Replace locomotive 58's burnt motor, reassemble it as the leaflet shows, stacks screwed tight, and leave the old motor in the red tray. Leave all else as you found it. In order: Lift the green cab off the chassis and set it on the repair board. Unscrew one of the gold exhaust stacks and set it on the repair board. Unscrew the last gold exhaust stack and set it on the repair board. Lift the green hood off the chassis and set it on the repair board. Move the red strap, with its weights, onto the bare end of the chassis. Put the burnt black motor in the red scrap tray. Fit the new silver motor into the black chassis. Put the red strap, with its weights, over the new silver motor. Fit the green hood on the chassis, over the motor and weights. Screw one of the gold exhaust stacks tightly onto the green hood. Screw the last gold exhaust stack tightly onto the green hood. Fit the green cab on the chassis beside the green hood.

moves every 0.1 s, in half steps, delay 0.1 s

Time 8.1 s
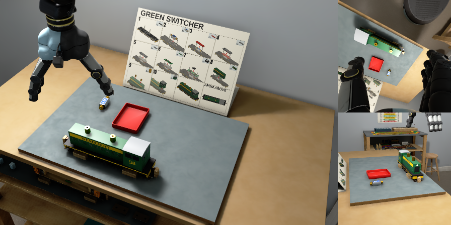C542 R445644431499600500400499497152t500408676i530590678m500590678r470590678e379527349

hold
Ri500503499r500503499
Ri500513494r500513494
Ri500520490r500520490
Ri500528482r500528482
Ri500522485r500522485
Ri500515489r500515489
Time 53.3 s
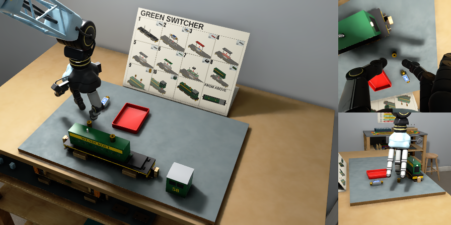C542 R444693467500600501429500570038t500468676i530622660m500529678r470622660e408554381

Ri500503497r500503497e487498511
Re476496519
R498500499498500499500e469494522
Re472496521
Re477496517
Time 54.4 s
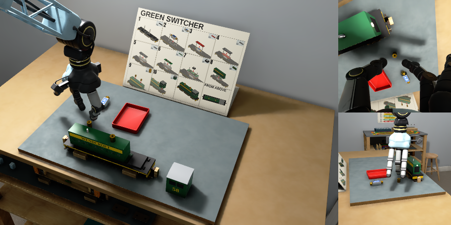C542 R444692466500600500429500570038t500468676i530625657m500529678r470625657e401552385

R517470473500546500500
R514480478499574502500
R513484480499594502500
R513486480500602500500
R513488480500604500500
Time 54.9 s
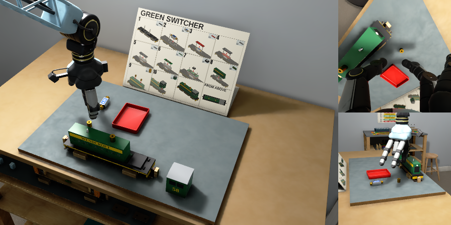C542 R449684460500600500478500598038t500468676i530625657m500529678r470625657e394547383

R513486480500604500500
R513486480500604500500
R513488480500604500500
R513488480500604500500
R514488478500604500500
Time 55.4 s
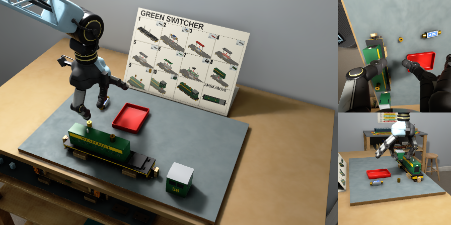C542 R452681455500600500557500582038t500468676i530625657m500529678r470625657e388546385

R514490478500602500500
R513490480500602500500
R513490480500604500500
R513490480500604500500
R514490478500604500500
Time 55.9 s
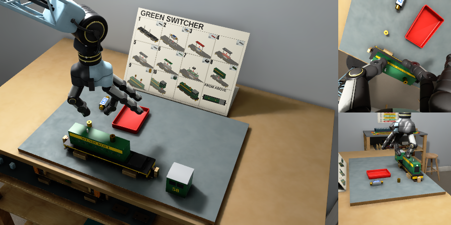C542 R455678450500600501600500504038t500468676i530625657m500529678r470625657e381545389

R514490478498604499500
R514490478498604499500
R513490480500602500500
R514488478500602500500
R514490478500604500500
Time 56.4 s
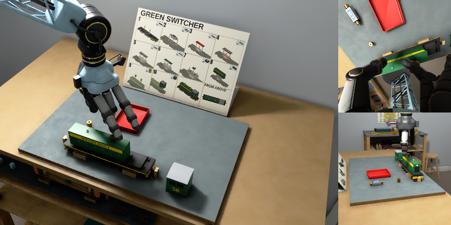C542 R459676445500600500564500423038t500468676i530625657m500529678r470625657e375547394

R513490480500604500500
R514492478498604499500
R514492478498602499500
R514492478498602499500
R515494477500604500500
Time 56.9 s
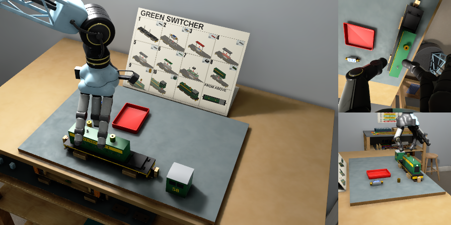C542 R462673440500600500477500403038t500468676i530625657m500529678r470625657e369550400

R517494477500604500500
R518498476498594499500e491522525
R519502474498580499500e496520520
R518514471500552500500e505518516
R516528475500522500500
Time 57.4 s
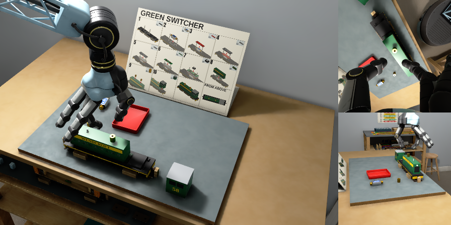C542 R467672434500600500412500453038t500468676i530625657m500529678r470625657e365555407

R510528483
hold
hold
hold
hold
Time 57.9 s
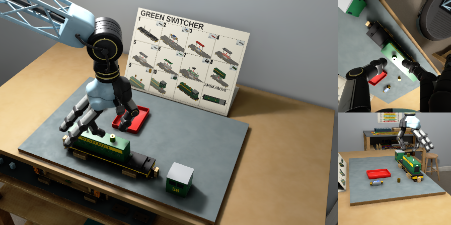C542 R469676431500600500408500462038t500468676i530625657m500529678r470625657e367557409

R500504500t500502500m500497500
R499510502t500505500m500495500
R501516503m500495500
R501518503t500505500m500495500
R500520500t500505500m500495500
R498520499t500504500m500495500
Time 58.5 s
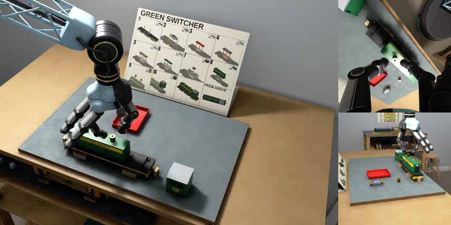C542 R469679431500600500408500462028t500473676i530625657m500524678r470625657e368559410

R500516500t500504500m500495500
R500512500t500504500m500495500
Rt500504500m500495500
Rt500504500m500495500
Rt500504500m500499500
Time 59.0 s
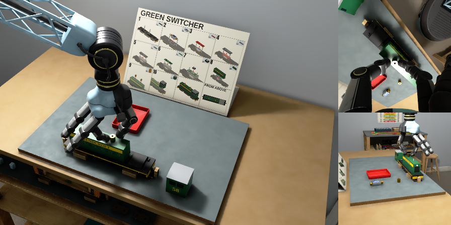C542 R469683431500600500408500461016t500478676i530625657m500518678r470625657e369560411

Rt500504500m500500499
Rt500502499i500499501m500494497
Rt500508497i500495505m500482493r500495505
Rt500515494i500493506m500472488r500493506
R499500502500494500500t500517492i500493506m500470486r500493506
R501500503500462500500i500492506r500492506
R501500503500426500500t500517492i500492506r500492506
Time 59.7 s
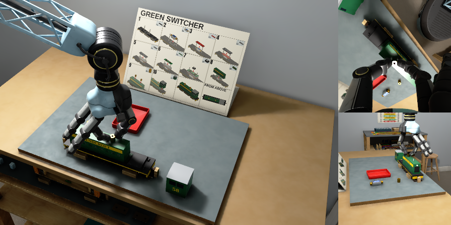C542 R469683431500600500408500460010t500482675i530619662m500515678r470619662e369560411

R500498500500404500500i500492506r500492506
R499498502502398501500i500492505r500492505
R499498502502396501500i500492505r500492505
R499498502500396500500i500493504r500492505
R499498502500396500500i500492504r500492505
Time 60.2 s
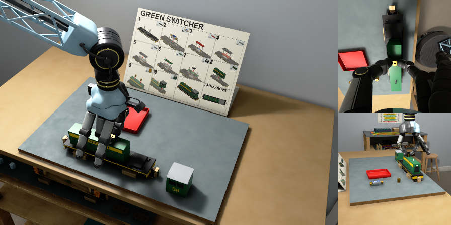C542 R469683431500600500462500408009t500482675i530607670m500515678r470607670e375554402

R499498502500396500500
R499498502501396503500i500494503
R497498501502398501500i500494503
R498498499502398501500
R498498499500398500500
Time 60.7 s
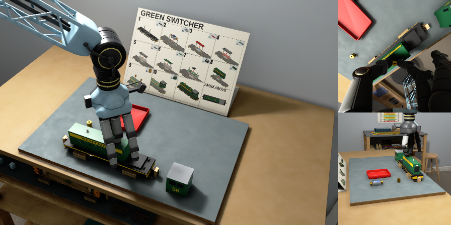C542 R469683431500600500550500413009t500483675i530598675m500515678r470600675e382548393

R498498499500398500500
R498498499499398502500
R498498499499398502500
R498498499499398502500
R498498499502398501500
